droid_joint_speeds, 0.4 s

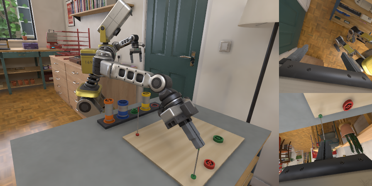R joints 79 89 -84 48 -101 40 20, 365 -850 154, 43 -60 -67, 81 58 0, 2. L joints 102 86 -74 133 -70 100 3, 299 295 226, 11 -13 -98, -74 -68 0, 110. Torso joints 311. Base. Camera 145 -1204 427, 12 94 -32, 99 -11 4

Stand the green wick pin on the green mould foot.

[-0.04, 0.56, -0.02, 0.89, 0.35, -0.10, -0.42, 1.00, 0.00, 0.00, 0.00, 0.00, 0.00, 0.00, 0.00, 0.00, 0.000, 0.000, 0.000, 0.000]
